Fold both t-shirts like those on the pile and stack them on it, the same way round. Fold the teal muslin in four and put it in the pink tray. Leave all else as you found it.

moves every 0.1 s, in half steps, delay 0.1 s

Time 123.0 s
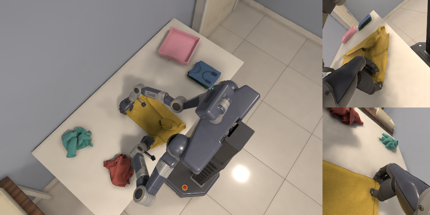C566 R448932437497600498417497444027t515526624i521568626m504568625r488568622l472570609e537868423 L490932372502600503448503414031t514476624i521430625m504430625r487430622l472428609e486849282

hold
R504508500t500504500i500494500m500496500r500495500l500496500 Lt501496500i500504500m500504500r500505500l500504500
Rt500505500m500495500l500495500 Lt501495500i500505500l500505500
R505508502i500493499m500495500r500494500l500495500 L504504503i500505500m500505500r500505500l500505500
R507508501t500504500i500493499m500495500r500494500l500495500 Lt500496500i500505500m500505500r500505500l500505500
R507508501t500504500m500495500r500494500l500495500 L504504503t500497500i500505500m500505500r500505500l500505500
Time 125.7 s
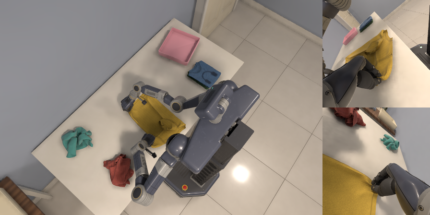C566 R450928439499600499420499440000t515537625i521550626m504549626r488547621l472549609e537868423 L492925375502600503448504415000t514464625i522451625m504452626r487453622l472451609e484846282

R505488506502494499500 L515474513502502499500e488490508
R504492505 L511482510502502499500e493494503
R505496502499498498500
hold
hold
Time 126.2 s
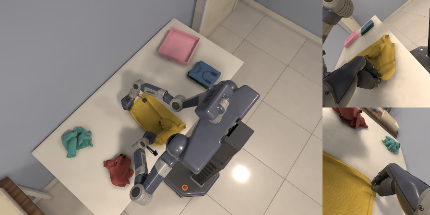C566 R451926440501600500423500437000t515537625i521550625m504549626r488547621l472549609e536867424 L494920377503600504447505416000t514464625i522451625m504452626r487453622l472451609e482843283

hold
hold
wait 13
R505496502 L510490506
R506496504501498502500 L516480515500502500500
R506494504501494502500 L522474523500504500500
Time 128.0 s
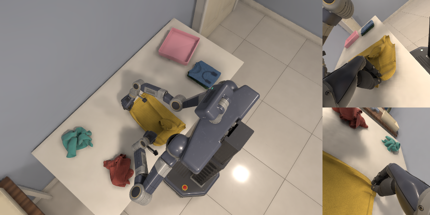C566 R451926440500600500423500437000t515537625i521550625m504549626r488547621l472549609e536867424 L495919378503600505447505416000t514464625i522451625m504452626r487453622l472451609e482843283

R507494505500494500500 L526472527500504500500
R509494509500494500500 L531472532500504500500
R511494508500494500500 L534474533498504501500
R511494508500494500500 L534478534498504501500e462496541
R511494510500494500500 L534480537501504502500e461494548
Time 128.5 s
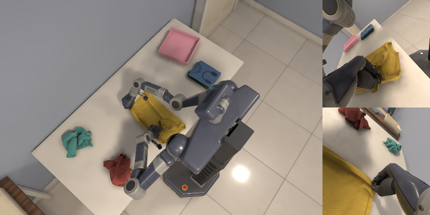C566 R453925442500600500427500432000t515537625i521550625m504549626r488547621l472549609e536866425 L502912386503600503443504418000t514464625i522451625m504452626r487453622l472451609e475842290

R511494510500494500500 L536484538501504502500e464504551
R511496510500494500500 L538490537498504501500
R511498510500494500500 L536498538498504501500
R511500510500494500500 L535504536498502501500
R511502510500494500500 L535512536499502503500
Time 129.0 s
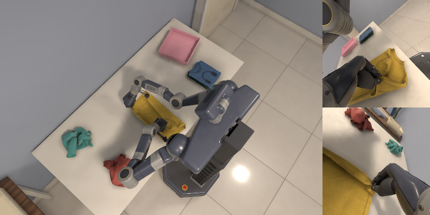C566 R455924445500600500431500428000t515537625i521550625m504549626r488547621l472549609e536866428 L512910396502600502440503420000t514464625i522451625m504452626r487453622l472451609e465844304

R511504508500494500500 L535516536499502503500
R511506508500496500500 L534520534496502502500
R511506508500496500500 L534524533496504502500
R512508507500494500500 L533526531499504503500
R511508508500494500500 L530530530499502503500
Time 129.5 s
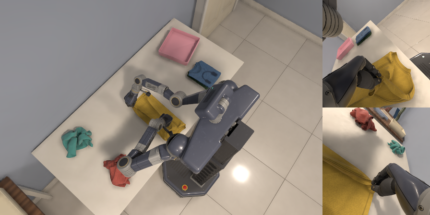C566 R457926447500600500434500425000t515537625i521550625m504549626r488547621l472549609e536865430 L520915406500600500438500421000t514464625i522451625m504452626r487453622l472451609e462853320

R511510508500496500500 L528534526497502504500
R511510508500496500500 L525536524497502504500
R510508506 L518530518
R506504504 L512520512
L509508505
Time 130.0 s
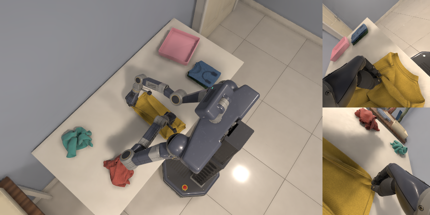C566 R459929449500600500437500422000t515537625i521550625m504549626r488547621l472549609e537865433 L526924412498600498437497422000t514464625i522451625m504452626r487453622l472451609e464862332

L504502500498500501500
hold
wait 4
R504498500
hold
hold
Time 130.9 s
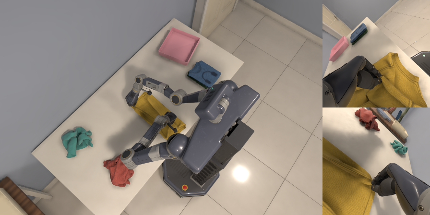C566 R459929449501600500437501422000t515537625i521550625m504549626r488547621l472549609e537865433 L527925412498600497437496422000t514464625i522451625m504452626r487453622l472451609e464863333

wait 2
R505502502 L508504507502500499500
R509504505 L513510514504500498500
R510504506 L514512515504500498500
R508502507 L514512515504500498500
L509506509
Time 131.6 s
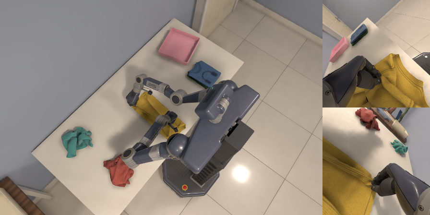C566 R460930451501600500437501422000t515537625i521550625m504549626r488547621l472549609e537865434 L529927415499600499437499422000t514464625i522451625m504452626r487453622l472451609e466865335

L504502503502500499500
hold
hold
hold
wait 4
R506500504t501512496i499493497m500496498r500501500l500501500 L507500505t502487496i499507498m500503499r500499500e497496512
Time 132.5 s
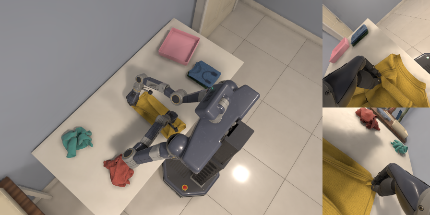C566 R460930451501600500437501422000t515537625i521550625m504549626r488547621l472549609e537865434 L529928416500600500437500422000t514464625i522451625m504452626r487453622l472451609e466866335

R510502506t500505498i500500499m500503499r499507501l498507501 L511502510t501494498i499499500m500496500r500493500l499495500
R511502508t500495499i500513501m500513499r499515501l499514501 L512504512t501503499i499489501m500487500r500488501l499486501
R511500508t500490499i500510499m500513500r500517500l500516500 L512504512t501508499i499486500m500487500r500486500l500484500
R511500510t500489500i500515500m500514500 L511502513t501510500i500484500m500488500r501491499
R511500510t500494500i500512499m500510500l501506499 L510502511t500507500i500490499m500493500r500492499l501494499
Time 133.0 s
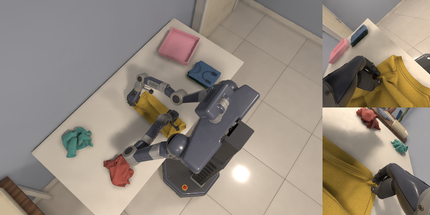C566 R462930453500600500437500422013t515532624i521559625m504560625r487563622l471563610e538866434 L532929419500600500437500422013t515468624i521441626m504440626r487440622l472437610e467867339

R511500508i500510500m500508500l501503499 L512500512t500502500i500496500l500496500
R511500508 L512500512l500498500
R513500509500502500500 L511500513
R513498509l500501500 L511500513
R513498509500502500500i499499501m500499501 L511500510
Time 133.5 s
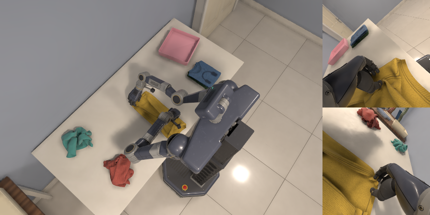C566 R464931456500600500436500423028t515528624i521571625m504570625r487566622l472568609e539867434 L534929422500600500437500422023t515472624i521434626m504434625r487434621l472432609e468869343

R513498509500502500500i499498501m500498500 L512498512
R512498507500502500500i500496500m500497500e500502496 L511498513
R512498507500502500500i500496500e500500496 L511500510
R509500505500502500500i500496500m500498500 L507500505
Ri500497500
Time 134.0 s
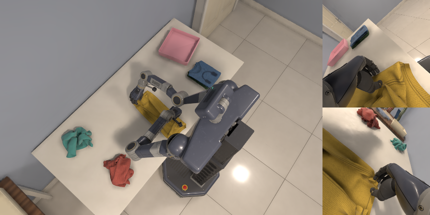C566 R467930458500600500435500424025t515528624i521568626m504567625r487566622l472568609e540869433 L537929425500600500437500422023t515472624i521434626m504434625r487434621l472432609e470870347

hold
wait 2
R506478504498506501500t500493500i501506500m500507500r500507500l500507500 L502492499t500507500i500494500m500493500r500493500l500493500
R513456509499514503500i501508500m500509500 L502484499
R525440515497524504500m500506500 L500478496500498500500i500495500
R537434522495530504500i500502500m500501500 L498474492500494500500
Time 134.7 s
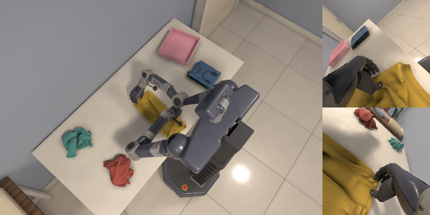C566 R468926459499600499431499428033t515523624i521571626m504572625r487571622l472574609e540871430 L537927426500600500437500422033t515477624i521429626m504429625r487429621l472427609e470870347

R553442532495532504500 L489472486502490499500
R565454538495534504500 L479474479502486499500
R572464539497536504500e521526479 L473476471504482498500
R574470533497534504500e523524478 L470476466504480498500
R574476524498534501500e527526478 L466476463504478498500
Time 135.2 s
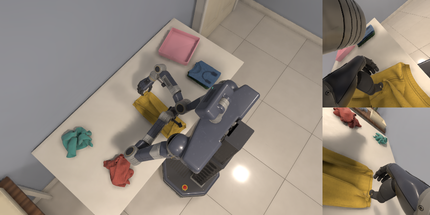C566 R483912468494600497412493453037t515521624i521573626m504573625r487573622l472575609e546879422 L532920421501600502446502416037t515479624i521428626m504427626r487427621l472425609e469869337

R573482513498534501500e532526474 L462476463502472499500
R578484500500534500500e539530466 L458476460502468499500
R582486491500532500500e546534462 L455476457504466498500
R582490481499532498500e556536460 L452478456504466498500
R579492471499532498500e569536458 L453478458504466498500
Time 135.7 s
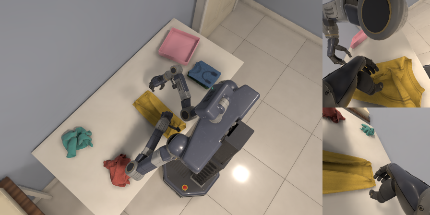C566 R504906470491600499402491484037t515521624i521573626m504573625r487573622l472575609e557888413 L521913411502600506471507404037t515479624i521428626m504427626r487427621l472425609e472868315

R570496462499530498500e585534459 L458480465503466501500
R559500461499524498500e593532468 L464482471501468502500
R539500470500514500500e570522484 L477488480500478500500
R521500483498508501500 L489496490498488501500
R512502492 L494498496498492501500
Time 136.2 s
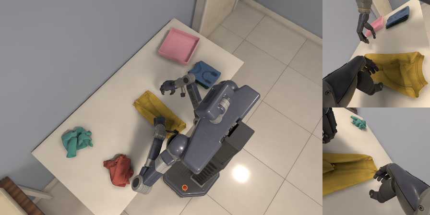C566 R520905461491600501401491508037t515521624i521573626m504573625r487573622l472575609e579897404 L510908402500600509500509400037t515479624i521428626m504427626r487427621l472425609e482867298

R510502493499502498500 L495498498500494500500
R513500489499504498500 L496496495500494500500
R514500487500504500500e545510511 L497496493500494500500
R513498489501504502500e552510519 L497496495500494500500
R514502493502504499500e577512545 L497496495500494500500
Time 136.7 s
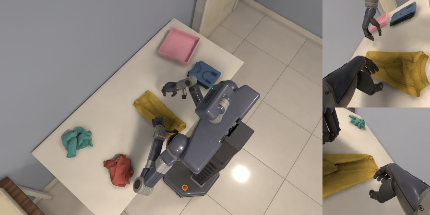C566 R523905458492600501401492512037t515521624i521573626m504573625r487573622l472575609e587899404 L507908400500600509507509401037t515479624i521428626m504427626r487427621l472425609e484868296

R515506495502506499500e620508591 L496496495500494500500
R514502493e641492630 L496498495498494501500
R512494488499502503500e626466646 L496496495499492503500
R523492473498508501500e602458600 L487494491501484502500
R539498457498516501500e584462537 L478490482500476500500
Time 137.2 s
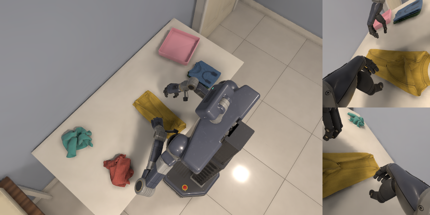C566 R526905456492600503402492515037t515521624i521573626m504573625r487573622l472575609e618897431 L506907399499600509513509401037t515479624i521428626m504427626r487427621l472425609e486868294

R541500451498516501500 L477490480500474500500
R533500457498512501500 L484492485500478500500
R521500474500508500500 L490496494500488500500
L496498497500496500500
hold
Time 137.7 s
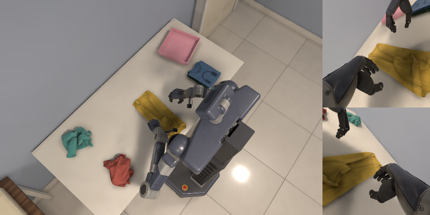C566 R534905446492600503404491527037t515521624i521573626m504573625r487573622l472575609e634889435 L501905396497600508532509406037t515479624i521428626m504427626r487427621l472425609e492870291

hold
L502500499
hold
R498498501 L497500504
R483500511498502501500 L485500520500498500500
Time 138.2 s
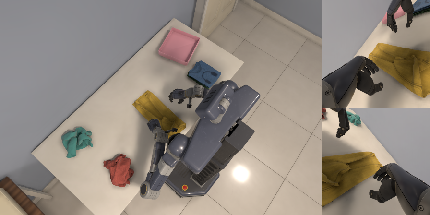C566 R534905446492600503404491527037t515521624i521573626m504573625r487573622l472575609e634889435 L500905396497600508532509406037t515479624i521428626m504427626r487427621l472425609e492870291

R464502522496504502500 L471500541501494497500
R445504533495508503500 L455504559502492495500
R434506538495508503500 L446508568504490494500
R444506531496506502500 L455508558502492495500
R461508521496506502500 L466504545503494496500
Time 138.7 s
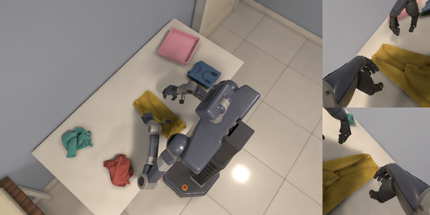C566 R521907454490600499406491533037t515521624i521573626m504573625r487573622l472575609e615899425 L490907410501600509539508408037t515479624i521428626m504427626r487427621l472425609e488878304

R469506519498506501500e390498400 L472504538504494498500
R465506524498506501500 L469506542502494499500
R449510533496508502500 L456510557503492496500
R435514545496508502500 L445514571503492496500e468498562
R428518548496510500500 L442520577501492497500e462488567
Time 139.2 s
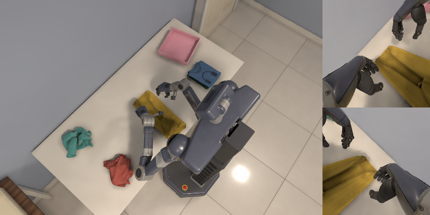C566 R509909461489599495408492539037t515521624i521573626m504573625r487573622l472575609e584898403 L479909424504599511544508411037t515479624i521428626m504427626r487427621l472425609e484881317

R430520547496510500500 L440522578501492497500e462482569
R433526546497510499500 L442526577500494496500
R439528543497510499500 L447526570501494497500
R452524534498508501500 L460522555502494499500
R468516522500506500500 L473514535502496499500
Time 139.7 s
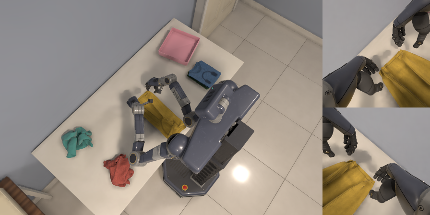C566 R490916474490599491411495546037t515521624i521573626m504573625r487573622l472575609e559888405 L464916444508599510550505413037t515479624i521428626m504427626r487427621l472425609e475877337

R486508509 L487506515
L497500504
hold
hold
R498510501 L502508504
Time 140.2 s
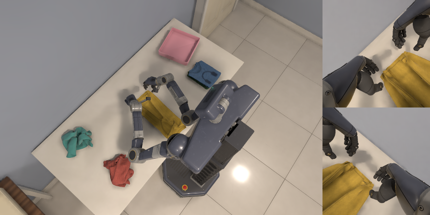C566 R487918476490599492412495548037t515521624i521573626m504573625r487573622l472575609e556887407 L461918448508599511551505414037t515479624i521428626m504427626r487427621l472425609e474876341

R496520502498498501500 L502520508499502498500
R496530502496494500500e495498507 L503530512499504498500
R496538502497492499500e495498509 L504538513499504498500e500500513
R497542499e502502508 L504542509499504498500e503502512
R499542498500498500500 L504540503e506506508
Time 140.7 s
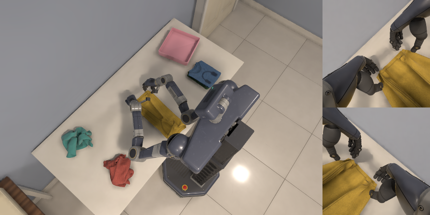C566 R486926476491599490410497544037t515521624i521573626m504573625r487573622l472575609e556887408 L461926451510599510549504413037t515479624i521428626m504427626r487427621l472425609e474876343

R501532497 L504534500
R504522498 L502522499
R502512499 L502510499
hold
hold
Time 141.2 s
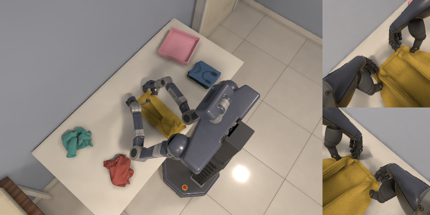C566 R485931476491599490410496544037t515521624i521573626m504573625r487573622l472575609e557888409 L462932451510599510548504412036t515479624i521428626m504427625r487427621l472425609e476878344

R504506498t500503501i500495500m500496500r500496500l500495500 L502504499t500496501i500505500m500505500r500504500l500504500
Rt500504501i500494500m500495500r500495500l500494500 L504504498i500506500r500505500l500505500
R505506497t500504500i500494500r500495500l500494500 Lt500495500i500506500m500505500r500505500l500505500
Rt500505500i500494500m500495500r500495500l500495500 L503506496t500494500i500506500m500505500r500505500l501505500
R504508498t500505500i500494500m500495500r500495500l500495500 L503506496t500494500i500506500m500505500r500505500l501505500
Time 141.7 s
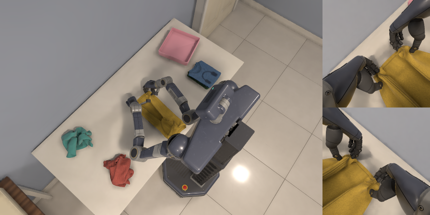C566 R486931476491599490410497544029t516524624i521566626m504568625r487568622l472569609e558888409 L462931451510599510548504412028t515476625i521434626m504433625r487432621l472430609e476878344

R504508498i500494500m500495500r500495500l501495500 L503506496t500494500i500506500m500506500r500505500l500505500
R505508497t499505500i500494500m500495500r500495500l501495500 L503506496t500494500i500507500m500506500r500505500l500505500
Rt499506500i500494500m500495500r500495500l500495500 L503506496t500493499i500507499m500506499r500505500l500505500
R504508498i500493500m500495500r500495500l500496500 L503506496t500493499i500508499m500506499r500505500l500505500
R504508498t499506500i500493500m500495500r500495500l500496500 L503506496t499493499i500507499m500506499r500505500l500505500
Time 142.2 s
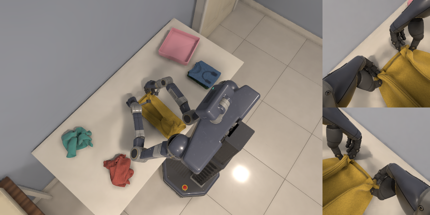C566 R486931476491599489410497544015t516529625i521558626m504560625r487560622l472561609e558888409 L463931450510599510548504412012t516469625i521442626m504441625r487440622l472439609e476878344

R505508497t499507500i500492499m500495500r500495500l500495500 L503506496i500506499m500505500r500505500l500506500
R505508497t500507500i499492498m500495500r500494500 L503506496t499499499i500507499m500504500r500505500l500506500
R505508497t500502499m500494500r500494500l500495500 L503506496i500502499m500505500r500505500l500506500
R505510497i499496499m500494500r500494500l500495500 L505506496m500505500r500505500l500506500
R505510497m500493499r500495500l500495500 Lm500506500r500505500
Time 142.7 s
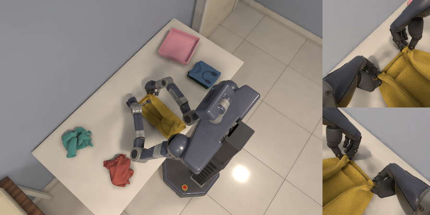C566 R487931475491599490410496544006t515532625i521552626m504553626r487551622l472554609e559889408 L463931449510599510548504412007t515469624i521446626m504448626r487448622l472448610e476878343

R507508497t500506499i500496499m500498499l500496500 L505506496499500498500t500497499i499503499m500501499r500504500
R509508496t500511498i500494498m500498498 L504506494t500491498i499506498m501501498
Rt501516496i499492497m500497498 L504506494t501486496i499509497m501502498
Rt501517495i499490496 Lt501486496
Rm501495498
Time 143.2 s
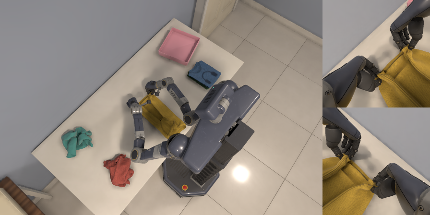C566 R487931475491599490410496544004t516533625i522552626m503552626r487547622l472549609e560889408 L463932449511599510548504412004t516466624i521446626m504449625r487453622l472451609e477879342

hold
Ri498489496
L504504498
R505500497 L505496496
R506488495 L505486496i500509497
R508476494t500516495 L506474495
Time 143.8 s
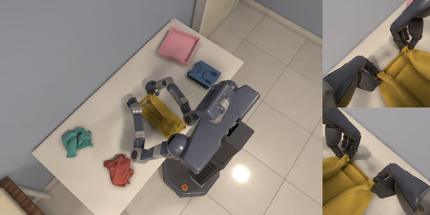C566 R488931475491599489410496544003t516533625i522551626m504552626r487547622l472549609e560889408 L463931448511599510548503412003t516465624i521446626m504449625r487453622l472451609e477879342

R511464490 L512462492
R514462487 L516460488m500504498
R516466483 L517466485
R515474486 L514476487
R511484490e497496493 L511484490e495494494
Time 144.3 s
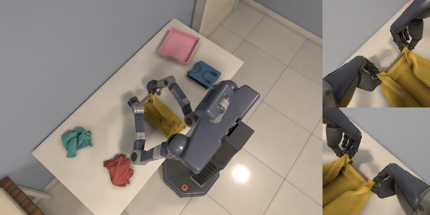C566 R491922471491599490410496544003t516533625i522551626m504552626r487547622l472549609e561890406 L467922446511599510548504412002t516465624i522447626m504449625r487453622l472451609e476879339

L507492497
R504498498
R502498499
R502498499
L504498498
hold
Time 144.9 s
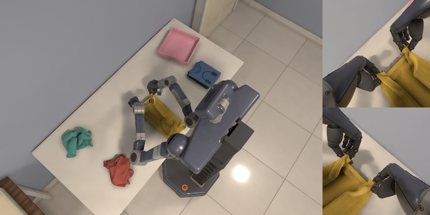C566 R491921471491599490410497544003t516533625i522551626m504552626r487547622l472549609e561889404 L467921445511599510548503412002t516465624i522447626m504449625r487453622l472451609e476878338

Le511510504
Le530528508
Le544540512
Le548540517
L503498501e549536519
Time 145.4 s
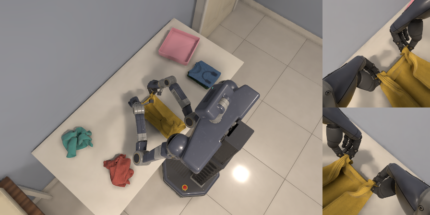C566 R491921471491599490410497544003t516533625i522551626m504552626r487547622l472549609e562889404 L468921445511599510548503412002t516465624i522447626m504449625r487453622l472451609e482883339

Le547530519
Le545528520
L500500500501500502500e543524519
Le539520521
L502498499e536516520
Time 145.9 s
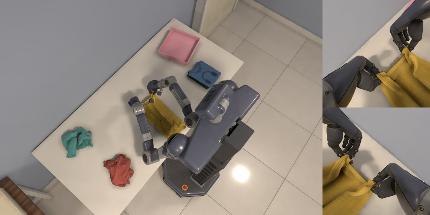C566 R491921471491599490410497544003t516533625i522551626m504552626r487547622l472549609e562889404 L468921445511599510548504412002t516465624i522447626m504449625r487453622l472451609e495892344

Le535514521
Le533510522
Le530508521
Le530508521
R504498498 L501498497e527506520
